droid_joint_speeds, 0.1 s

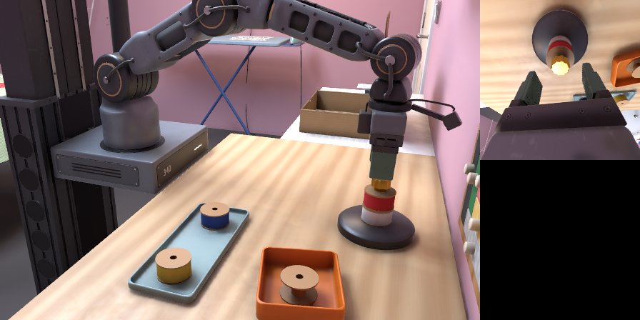R joints 11 54 53 0 73 166, 655 -113 135, -1 0 -100, 6 -100 0, 70. Torso joints 469. Base. Camera 657 -873 426, -31 88 -37, 94 34 0

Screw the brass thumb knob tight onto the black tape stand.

[0.00, -0.78, 1.05, 0.00, -0.27, 0.00, 0.25, 0.000, 0.000, 0.000, 0.00]
